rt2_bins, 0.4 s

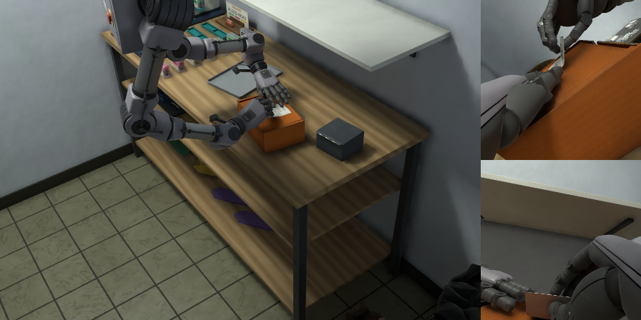R 358 -7 120, 68 56 -48, 64 -11 76, 5, tips 15 40 122, 22 60 125, 5 60 125, -11 52 120, -30 57 110. L 427 102 39, 2 -35 -94, -3 94 -35, 31, tips 56 -104 74, 30 -145 95, 5 -156 99, -20 -146 96, -44 -122 86. Base. Camera -238 -1514 1205, 25 74 -63, 93 -36 -6

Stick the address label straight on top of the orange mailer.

0 115 124 130 128 128 128 181 129 118 129 128 128 128 128 129 128 127 135 129 127 133 128 128 128 128 128 128 128 179 128 128 128 128 129 129 128 129 129 128 129 129 128 128 128 128 128 128
